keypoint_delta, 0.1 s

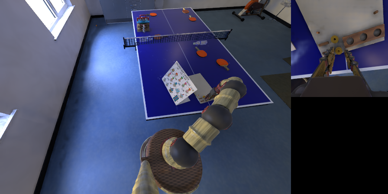R 718 983 531, 0 100 0, 100 0 4, 35. Base. Head -3 60. Camera 1039, 0 87 49, 100 0 0

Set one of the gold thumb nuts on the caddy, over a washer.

R499504498499500502499500502 B500500500
